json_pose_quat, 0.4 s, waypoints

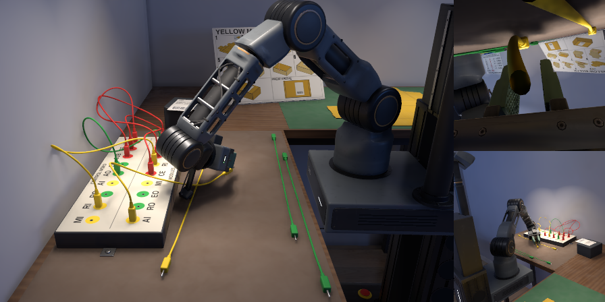R 413 99 47, -42 -78 -45, 87 -49 2, 28. Base. Camera 373 971 442, 4 -92 -40, -100 -4 0
{"arm": {"position": [0.413, 0.099, 0.047], "rotation": [0.273, 0.738, 0.427, -0.446], "gripper": 0.028}, "base": [0.000, 0.000, 0.000]}

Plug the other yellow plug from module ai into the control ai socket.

{"arm": {"position": [0.409, 0.093, 0.023], "rotation": [0.254, 0.755, 0.397, -0.456]}}
